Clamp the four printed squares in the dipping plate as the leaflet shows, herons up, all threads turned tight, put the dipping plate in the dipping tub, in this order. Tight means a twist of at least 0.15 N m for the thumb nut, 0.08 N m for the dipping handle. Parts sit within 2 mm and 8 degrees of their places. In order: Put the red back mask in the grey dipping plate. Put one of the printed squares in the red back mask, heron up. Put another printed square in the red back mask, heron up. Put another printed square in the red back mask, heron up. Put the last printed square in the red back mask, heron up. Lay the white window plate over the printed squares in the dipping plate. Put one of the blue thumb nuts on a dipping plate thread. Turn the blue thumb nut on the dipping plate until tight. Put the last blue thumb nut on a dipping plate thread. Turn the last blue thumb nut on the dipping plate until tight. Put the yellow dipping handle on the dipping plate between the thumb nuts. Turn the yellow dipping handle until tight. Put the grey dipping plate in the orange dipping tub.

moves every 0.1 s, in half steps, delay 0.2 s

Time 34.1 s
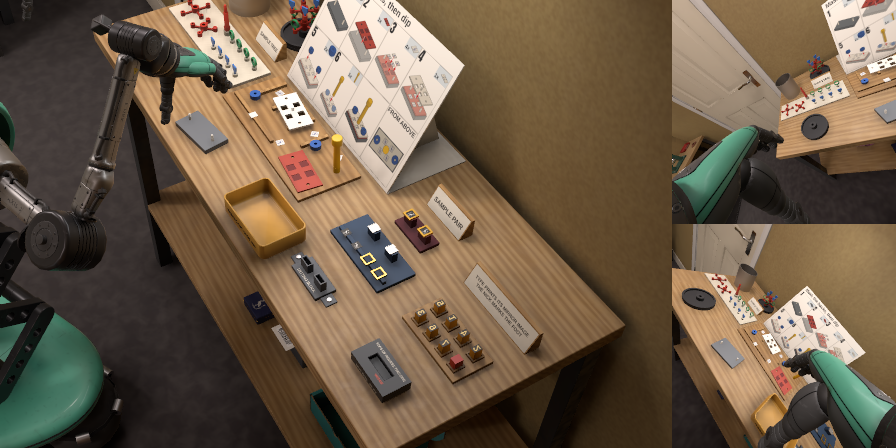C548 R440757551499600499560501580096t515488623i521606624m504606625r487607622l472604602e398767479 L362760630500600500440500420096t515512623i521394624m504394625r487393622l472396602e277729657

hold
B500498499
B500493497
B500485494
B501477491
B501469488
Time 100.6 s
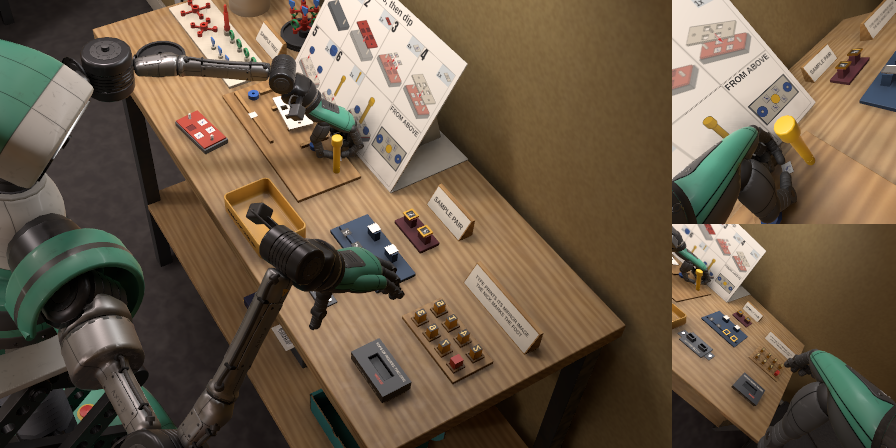C548 R508757441499600500580501560096t515488623i521606624m504606625r487607622l472604602e449767384 L507819582503599483401501489004t518467606i519440607m507457570r490460562l479461556e397768587

Lt500487493m500500497r500499497l500499498
hold
Lm500500497l500499498
Lm500499498r499499498
L499508498
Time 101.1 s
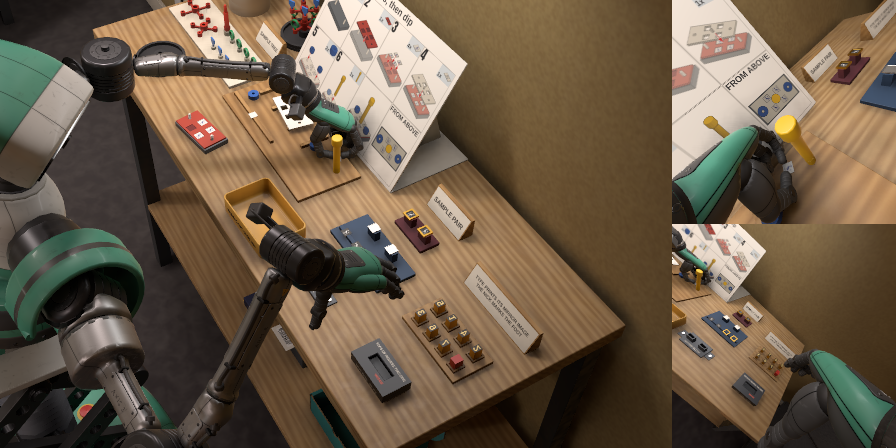C548 R508757441499600500580501560096t515488623i521606624m504606625r487607622l472604602e449767384 L506819582503599483401501489003t519467606i521441608m507457566r490459558l479460553e397768587

L499502498m500499499r500499499l500499499
L499494498
L499486498
L498476501500498500500t501489494i500512493m500499499r499499499e499480503
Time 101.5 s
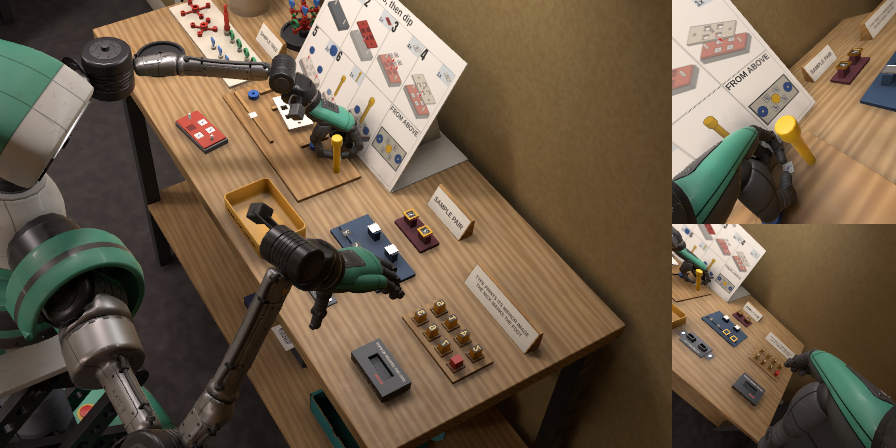C548 R509757441499600500580501560096t515488623i521606624m504606625r487607622l472604602e449767384 L506819582502599483401501489004t519467606i521441608m507455563r490458556l478459551e397768587

L493464503500490500500t501493496i499508495
L483456506500478500500t501495497i499506496
L460464510500460500500t500495497
L436480515500444500500t500494496i501507496
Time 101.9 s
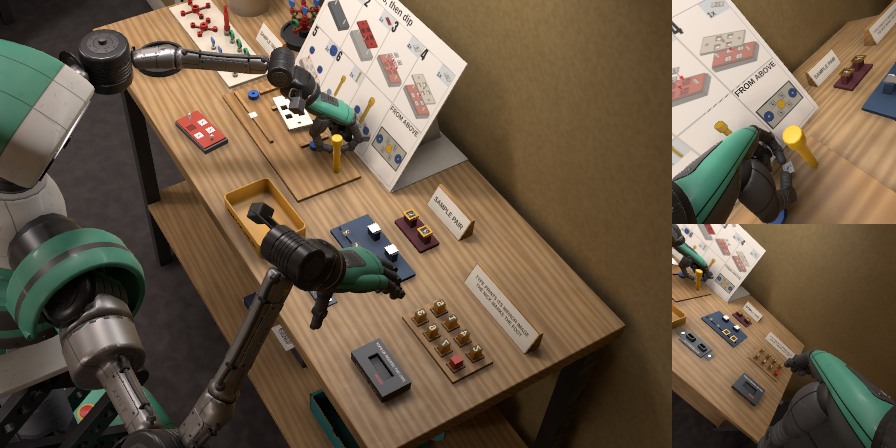C548 R509757441499600500580501560096t515488623i521606624m504606625r487607622l472604602e449767384 L506813583503599483401500485005t519467607i519441608m507454562r490457556l478458551e396765588

L416492520500432500500t500492496i502508496
L406496522500426500500t500491495i502510495e437454534
L403496524500422500500t500490494i502511494e448462525
L400498523501422502500t500488493i501512493e453468518
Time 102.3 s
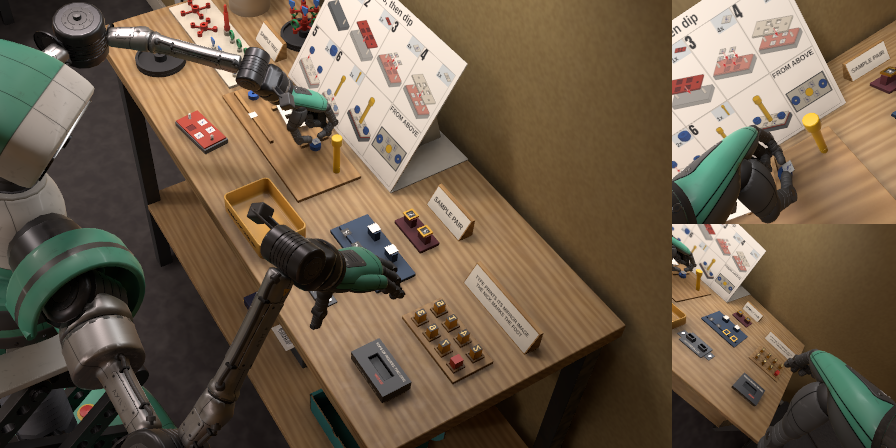C548 R509757441499600500580501560096t515488623i521606624m504606625r487607622l472604602e449767384 L492810586510598486415501447005t519467607i519441608m507454562r489457555l478458551e385756596

L400500523501424502500t501487492i502514492
L403498524501424502500
L401500525501422502500e477492508
L402498522501422502500e482488504
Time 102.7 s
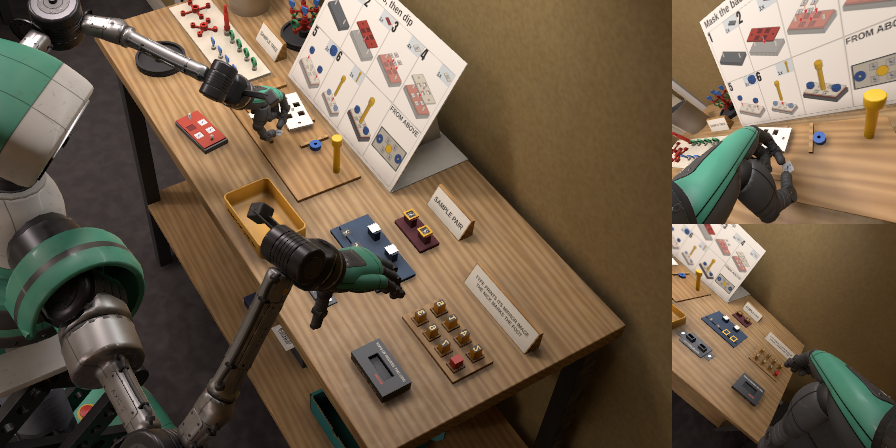C548 R509757441499600500580501560096t515488623i521606624m504606625r487607622l472604602e449767384 L472810591517598493455501411005t519467606i518441608m507454562r489457555l478458551e374749601

L402500522499422503500e483496506
L402496522499422503500e483498506
L400504523499422503500e484506508
Re499498498 L407498524501424502500e483502506
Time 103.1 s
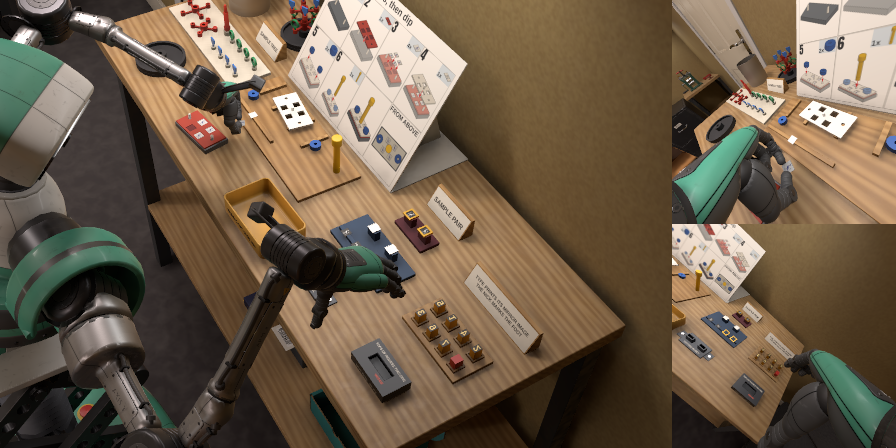C548 R509757441499600500580501560096t515488623i521606624m504606625r487607622l472604602e449766384 L452810596519598502508500400005t519467606i518441608m507454562r489457555l478458551e369747602

L418502519500432504500e486490502
L432504515499444503500e489472496
L453518509499462503500e498478496
L476524505499478503500e503490496
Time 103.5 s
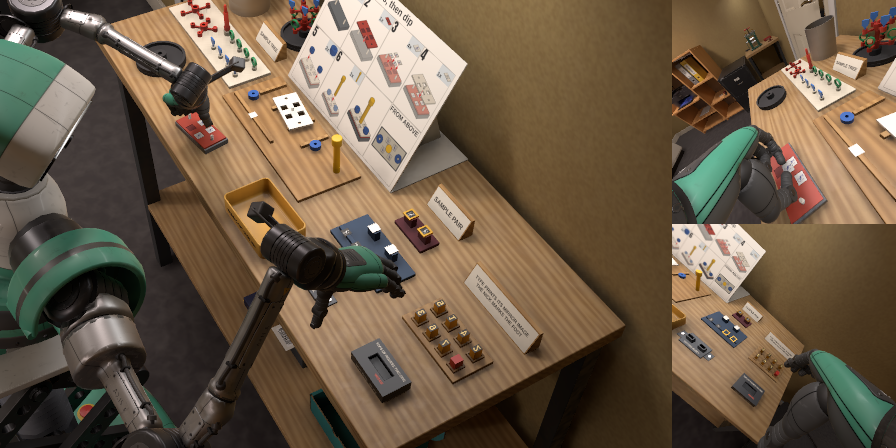C548 R509757442499600500580501560096t515488623i521606624m504606625r487607622l472604602e449767384 L434810600516598510555500416005t519467606i518441608m507454562r489457555l478458551e365747604

L490522502t499489494i502512493
L498508501t499493496i502508495
Lt498495497i501507496
hold
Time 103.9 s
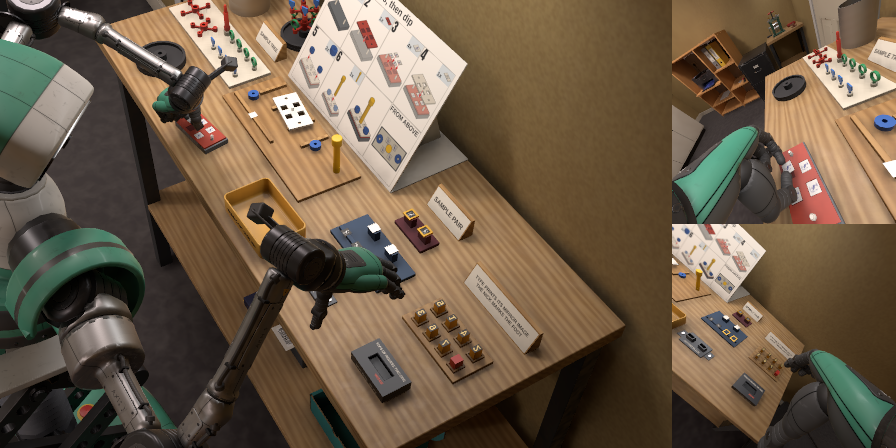C548 R509757441499600500580501560096t515488623i521606624m504606625r487607622l472604602e449767384 L429814601513598512566500425005t519467607i518441608m507454562r489457555l478458551e364745603

Lt499495497
hold
hold
L496508497500508500500
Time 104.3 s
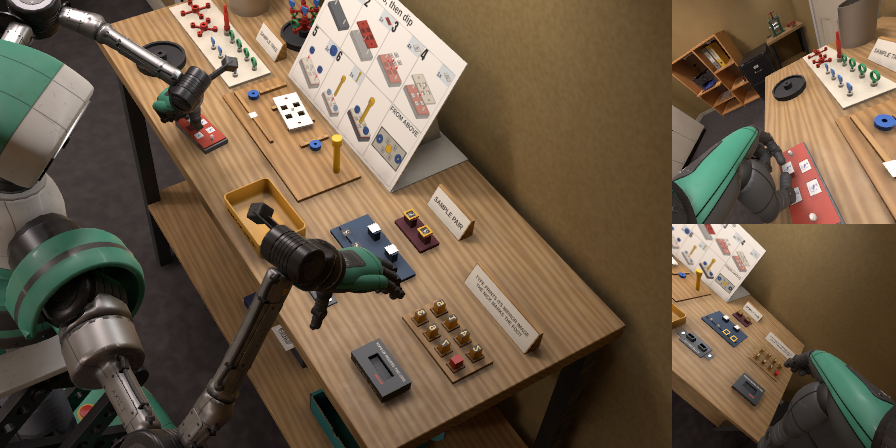C548 R509757441499600500580501560096t515488623i521606624m504606625r487607622l472604602e449767384 L429814601513598512566500425005t517467607i518441608m507454562r489457555l478458551e364745603

L492516493499516498500
L492522493
L496520497500506500500
L499512498
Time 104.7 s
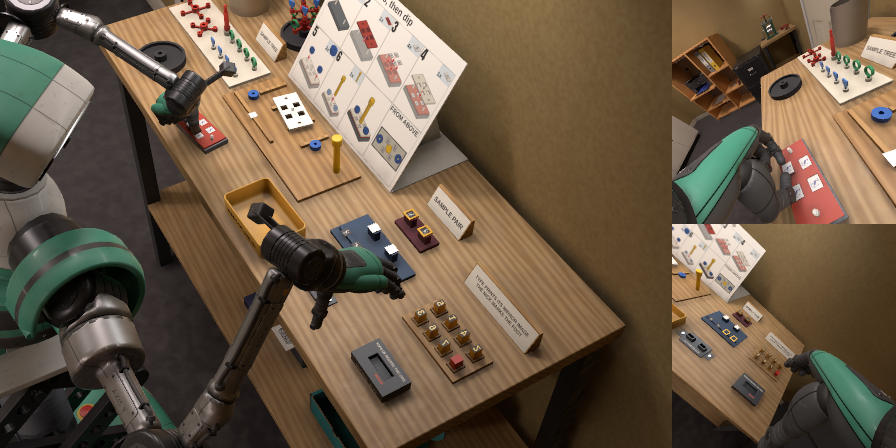C548 R509757441499600500580501560096t515488623i521606624m504606625r487607622l472604602e449767384 L428816600514598511561500421005t517467607i518441608m507454562r489457555l478458551e363746604

hold
L500504500t501493497i502508496
Lt501492496i502510495
Lt500493497i501508496
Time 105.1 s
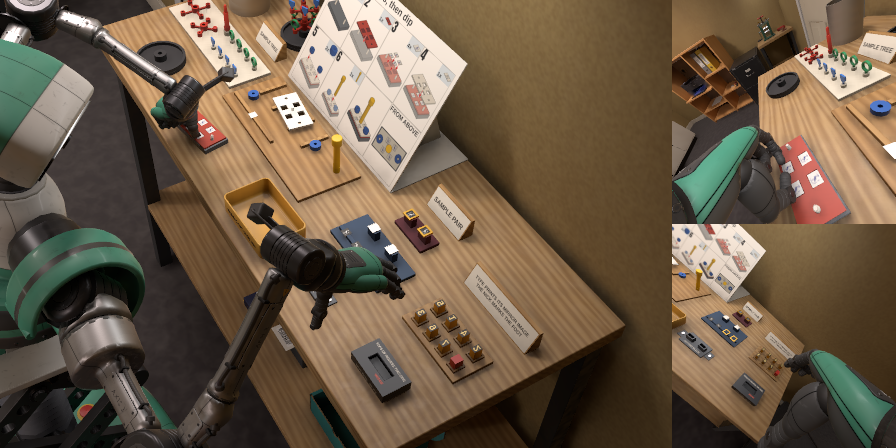C548 R509757441499600500580501560096t515488623i521606624m504606625r487607622l472604602e449767384 L428818600514598511560500420005t517467606i518440608m507454562r489457555l478458551e363747604

Lt500498499i500503499
Lt500501500i500499500
Lt500502500i500498500
Lt500503500i500497500
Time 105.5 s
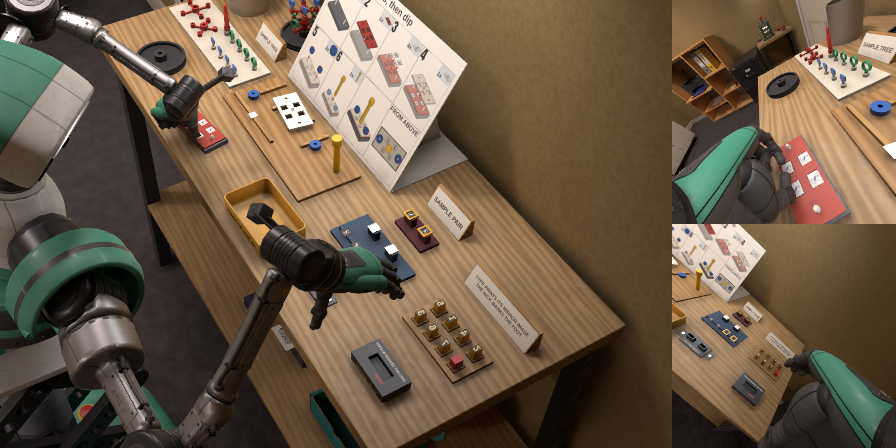C548 R509757441499600500580501560096t515488623i521606624m504606625r487607622l472604602e449767384 L428818600514598511560500420005t517467606i518440608m507454562r489457555l478458551e363747604

Lt500504501
Lt500504501i499496501
Lt500504501
Li499497501
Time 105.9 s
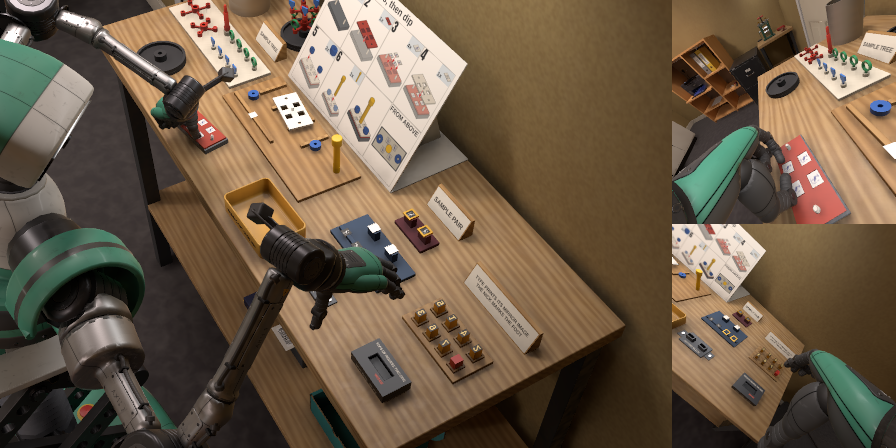C548 R509757441499600500580501560096t515488623i521606624m504606625r487607622l472604602e449767384 L428818600514598511560500420008t517469605i518438607m507454562r489457555l478458551e363747604

Li499497501
hold
Lt499502501
hold
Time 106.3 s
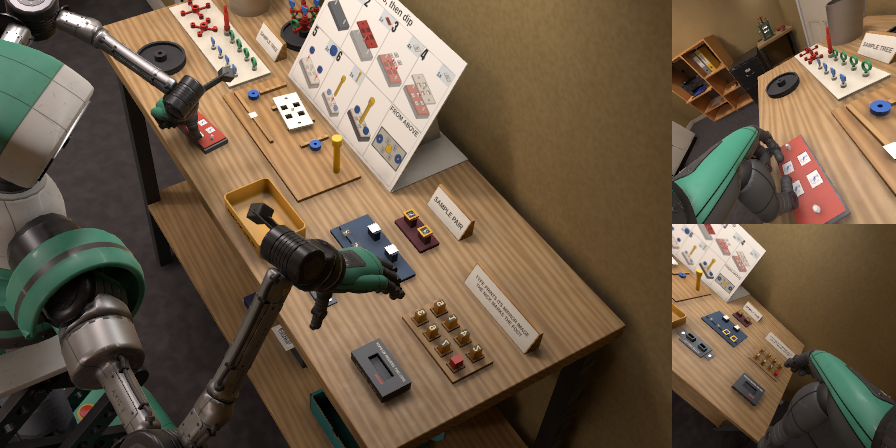C548 R509757441499600500580501560096t515488623i521606624m504606625r487607622l472604602e449767384 L428818600514598511560500420012t518472606i518436608m507454562r489457555l478458551e363747604

L500502500t499505501i499493500m500501503r500501502l500501501
L500494500t498512502i498487500m500502507r500502506l501503503
L500484500t496517503i497481500m500502507r500501504l501502505
L508472503500506500500t497521510i498483509m500501507r500500503l501501503
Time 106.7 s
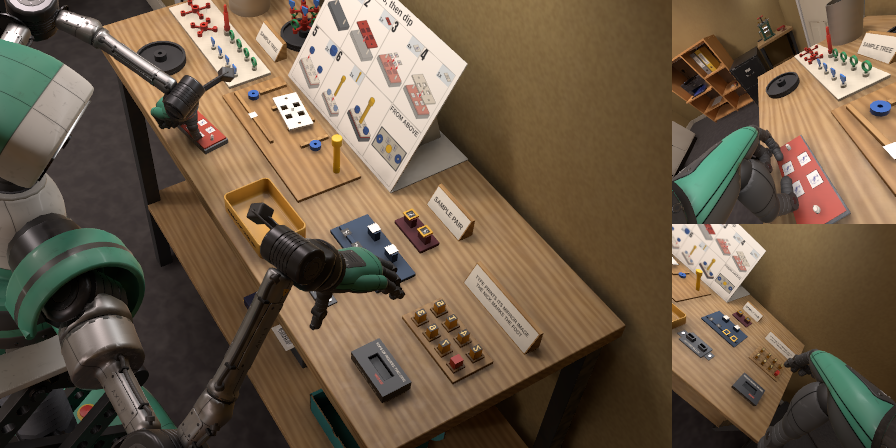C548 R509757441499600500580501560096t515488623i521606624m504606625r487607622l472604602e449767384 L428818600514598511560500420016t517474606i517432608m507455564r490458557l478459552e363747604

L516464506500516500500t499509508i499494508m500500505r500501505l500500502
L537472513500538500500t500501505i500499507l500500502
L557484517500556500500t500497502e495490498
L572492521500568500500t501499501r500500502l501500502e493490499
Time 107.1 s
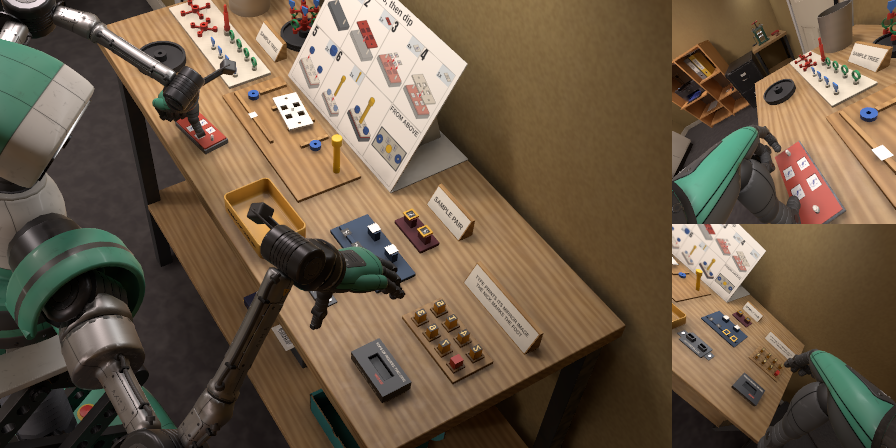C548 R509757441499600500580501560096t515488623i521606624m504606625r487607622l472604602e449767384 L431812601515598509553500415043t514494616i515414616m507457573r490460563l478461556e362745604

L576492521500574500500m500500501e487494502
L577492523499574498500t501500500l501500502e485504505
L576490524499574498500e486504504
L576492524499574498500l500500501
